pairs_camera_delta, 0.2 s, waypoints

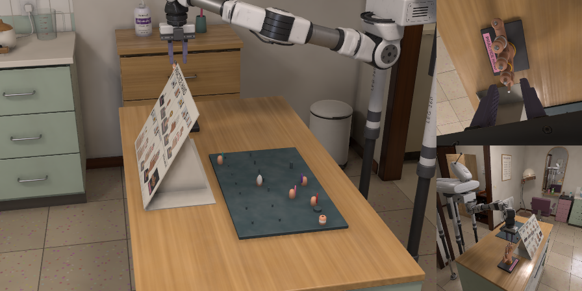R -133 -284 1953, 0 90 43, 98 -8 16, 32. Base. Camera 825, 0 -90 -43

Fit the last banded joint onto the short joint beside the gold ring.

position x=+23 y=+2 z=-24 rotation rx=+0.0 ry=+0.5 rz=+0.2 | base forward=+0 left=+0 turn_left=+0.0
